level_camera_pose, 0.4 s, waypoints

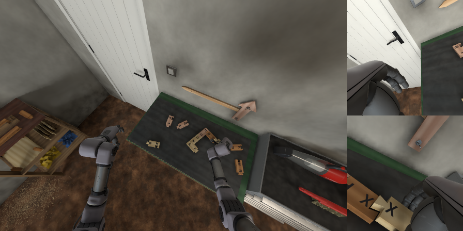R 375 926 215, 0 100 -1, 78 0 63, 40, tips 15 20 124, 23 74 125, 5 74 125, -12 43 56, -28 40 52. L -330 695 205, 0 100 0, 0 0 -100, 66, tips 15 -6 124, 24 -87 125, 5 -87 125, -11 -40 66, -27 -38 59. Base. Head 0 63. Camera 1846, 0 89 45, 100 0 0
R594731304500600499578500563040t500500500i500500500m500500500r500500500l500500500 L418674301500600500500500400066t500500500i500500500m500500500r500500500l500500500 B500500500 E500500

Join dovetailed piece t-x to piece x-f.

R594734304500600500578500563025t501510498i500494499m500495498 Lr500500499
